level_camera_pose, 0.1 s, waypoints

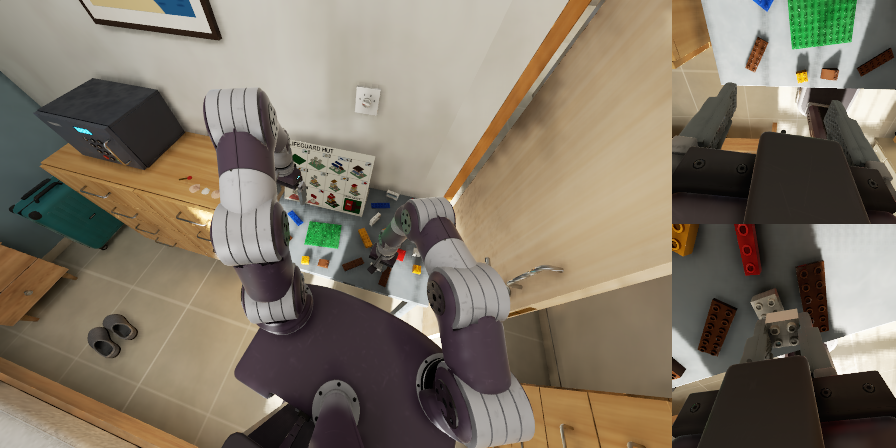R 179 870 346, 0 100 -1, 89 -1 -46, 31. L -160 613 505, 0 100 0, 90 0 -43, 94. Base. Camera 937, 0 85 53, 100 0 0
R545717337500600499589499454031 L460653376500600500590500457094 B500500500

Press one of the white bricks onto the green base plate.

R545717336500600499589500455020 B550518626
